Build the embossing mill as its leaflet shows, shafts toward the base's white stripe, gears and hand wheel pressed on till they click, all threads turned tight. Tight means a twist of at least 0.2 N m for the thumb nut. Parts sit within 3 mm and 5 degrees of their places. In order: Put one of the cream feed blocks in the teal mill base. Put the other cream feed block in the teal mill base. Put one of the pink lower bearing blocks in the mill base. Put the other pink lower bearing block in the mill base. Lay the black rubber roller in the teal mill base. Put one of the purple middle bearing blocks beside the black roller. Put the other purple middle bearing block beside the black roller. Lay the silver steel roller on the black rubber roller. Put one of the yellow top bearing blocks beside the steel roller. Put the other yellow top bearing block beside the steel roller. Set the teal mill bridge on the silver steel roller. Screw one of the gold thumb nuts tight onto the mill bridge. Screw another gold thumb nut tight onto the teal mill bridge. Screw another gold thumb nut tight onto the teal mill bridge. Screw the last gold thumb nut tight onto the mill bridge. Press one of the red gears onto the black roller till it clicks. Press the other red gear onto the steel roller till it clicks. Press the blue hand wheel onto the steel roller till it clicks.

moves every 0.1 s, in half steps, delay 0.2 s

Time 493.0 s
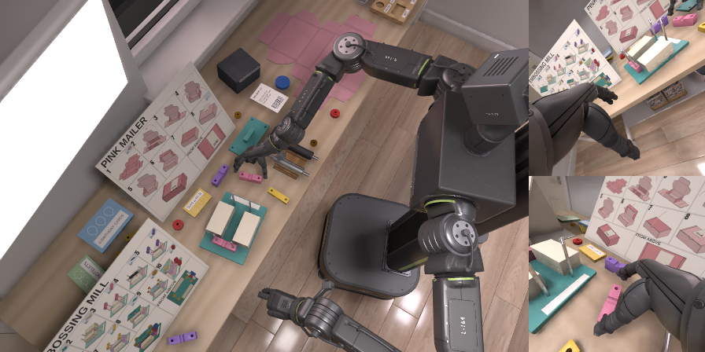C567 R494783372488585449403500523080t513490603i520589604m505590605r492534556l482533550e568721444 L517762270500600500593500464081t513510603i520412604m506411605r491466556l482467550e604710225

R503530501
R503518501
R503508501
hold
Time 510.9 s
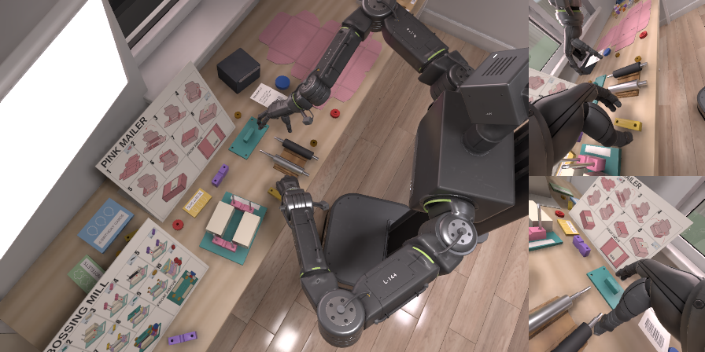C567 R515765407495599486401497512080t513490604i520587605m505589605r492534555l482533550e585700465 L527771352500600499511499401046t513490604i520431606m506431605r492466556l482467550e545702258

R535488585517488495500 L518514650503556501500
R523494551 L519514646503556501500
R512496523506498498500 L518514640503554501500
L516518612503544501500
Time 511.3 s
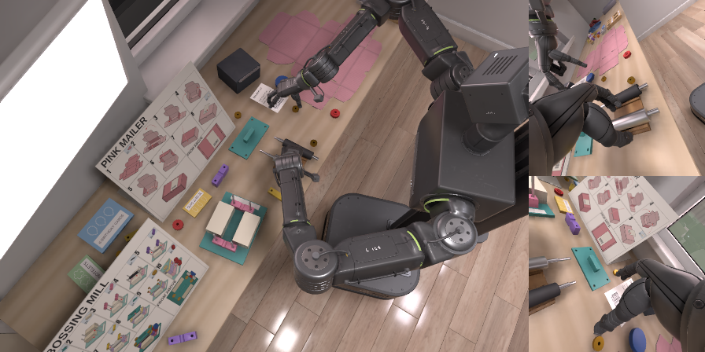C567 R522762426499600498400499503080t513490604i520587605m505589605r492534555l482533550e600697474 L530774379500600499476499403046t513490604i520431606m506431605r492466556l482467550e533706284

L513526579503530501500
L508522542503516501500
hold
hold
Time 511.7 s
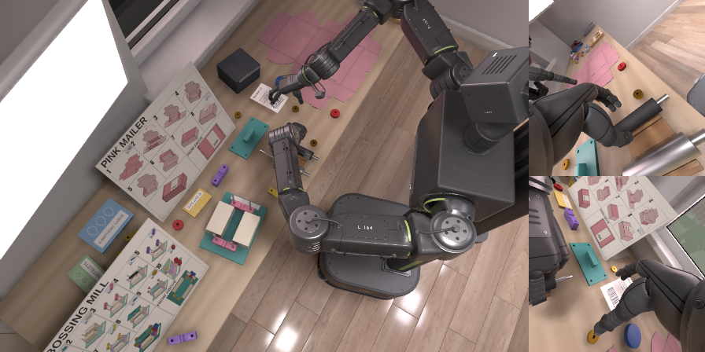C567 R523762428500600499400500502080t513490604i520587605m505589605r492534555l482533550e602696475 L532778398500600499453499412046t513490604i520431606m506431605r492466556l482467550e532716306

hold
hold
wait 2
R500498496 L500500496
L500500494
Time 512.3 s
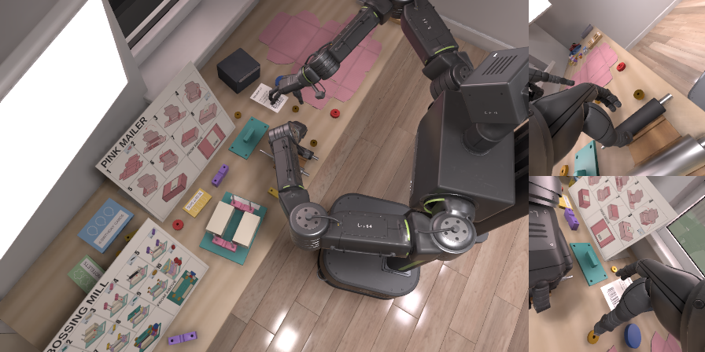C567 R523762428500600499400500502080t513490604i520587605m505589605r492534555l482533550e602696475 L533779399500600500452500412046t513490604i520431606m506431605r492466556l482467550e533717309

hold
hold
hold
hold
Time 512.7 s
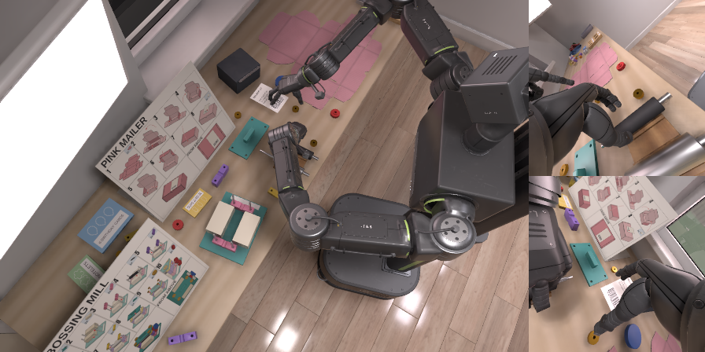C567 R523762428500600499400500502080t513490604i520587605m505589605r492534555l482533550e602696475 L532779399500600500452500412046t513490604i520431606m506431605r492466556l482467550e533717309

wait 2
L502512499e502502504
L502526499
L502534499
L503534497
L503528497500500500500
L501524497
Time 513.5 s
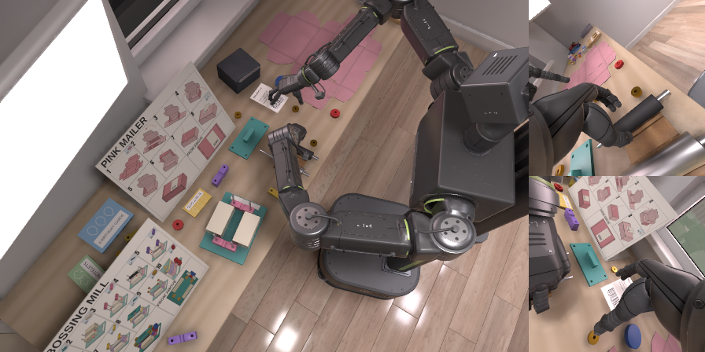C567 R523762428500600499400500502080t513490604i520587605m505589605r492534555l482533550e602696475 L532783399500600500452500412046t513490604i520431606m506431605r492466556l482467550e533719309

L501516497
hold
hold
hold
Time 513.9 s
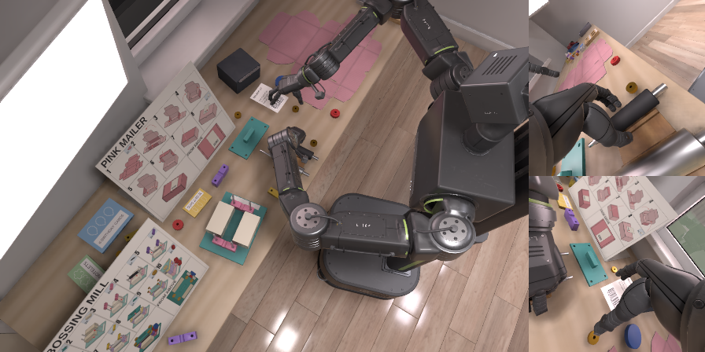C567 R523762428500600499400500502080t513490604i520587605m505589605r492534555l482533550e602696475 L532787399500600500452500412046t513490604i520431606m506431605r492466556l482467550e534722310

Lt500497500i500503500m500503500
Lt500494500i500505500m500505500
Li500505500m500505500
Lt500496500i500505500m500505500
Lt500496500i500506500m500505500
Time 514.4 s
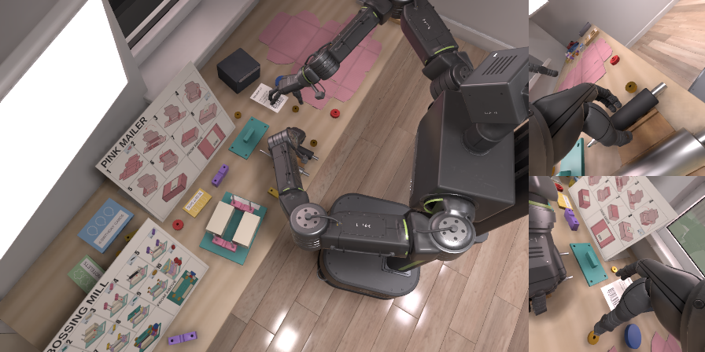C567 R523762428500600499400500502080t513490604i520587605m505589605r492534555l482533550e602696475 L533788399500600500452500412041t513487604i520434606m506434605r492466556l482467550e534722310

Li500506500m500505500
Lt500497500i500506500m500505500
Lt500496500m500505500
Lt500501500i500500499m500505500
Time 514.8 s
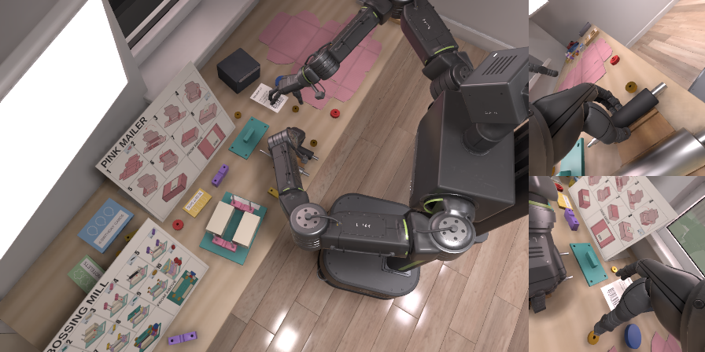C567 R523762428500600499400500502080t513490604i520587605m505589605r492534555l482533550e602696475 L533788399500600500452500412029t513482604i520441606m506440605r492466556l482467550e534722310

Lt500495499i499504499m500503499r500500499
Lt501485497i499509498m499507497r500500498l500500498
Lt502475492i498514496m499511494r500500497l501500498
Lt502473491i498514496m499512495l501500498
Li498515496m499513495r500500498l501500498
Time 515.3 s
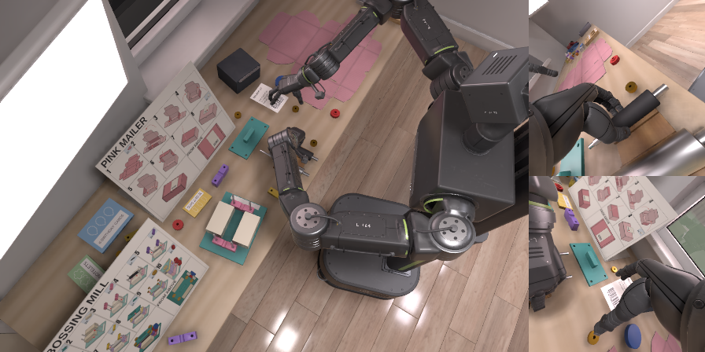C567 R523762428500600499400500502080t513490604i520587605m505589605r492534555l482533550e602696475 L533788399500600500452500413025t513481604i520444605m506443606r492466555l482467550e534722310

Lr500500498
Li499515495r500500498l500500498
Lt503474491r500500498l500500498
hold
L501494497r500500498l500500498
L501476497
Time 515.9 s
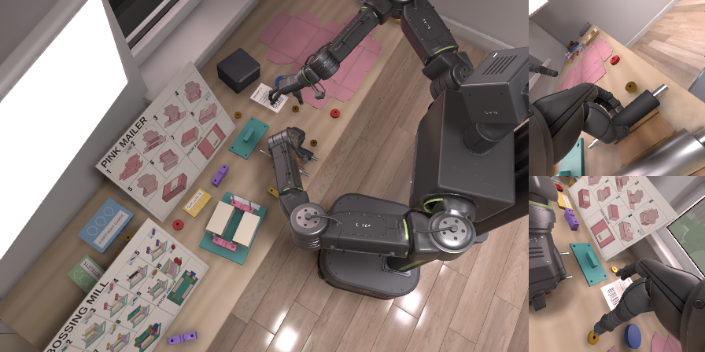C567 R523762428500600499400500502080t513490604i520587605m505589605r492534555l482533550e602696475 L533788399500600500452500412023t513480604i521444606m505444605r492466551l482467546e534722310

L501454493500498500500
L495432472500494500500r500499498l500499499e489456468
L489420446500488500500e488446440
R503498497 L480416415500482500500e493440408
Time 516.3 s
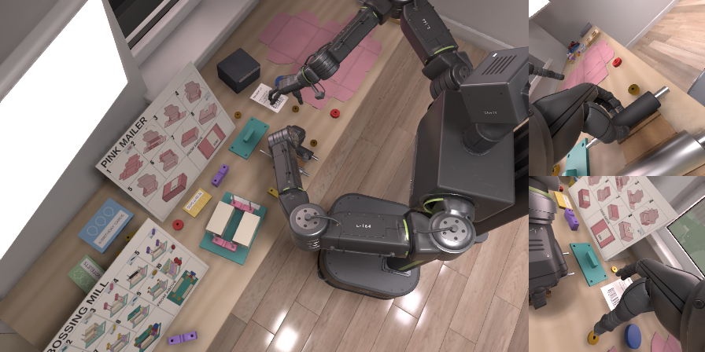C567 R523762428500600499400500502080t513490604i520587605m505589605r492534555l482533550e602696475 L532783398500600500452500412023t513480604i521445606m505444605r492466549l482467544e533720309

L477416395502476499500e501442387
L471418382499474498500e512444376
L472418380499474498500i497514495r499499499l500499499e524448378
L472420380499474498500e533458381
